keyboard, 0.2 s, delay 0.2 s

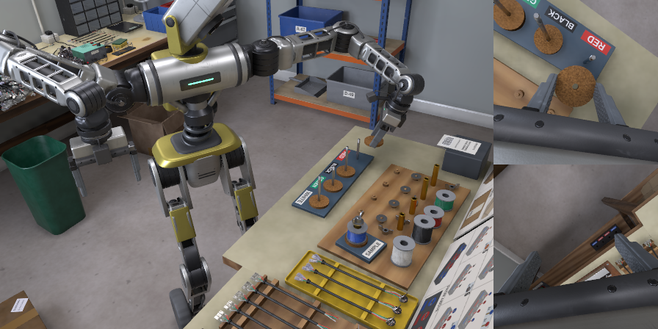R -347 577 805, 0 100 0, 92 0 39, 110. L 357 758 1216, -38 92 12, 29 0 96, 54. Base. Camera 868, -4 56 83, 100 7 0

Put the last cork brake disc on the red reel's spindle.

L> a8 f6 w7 x10
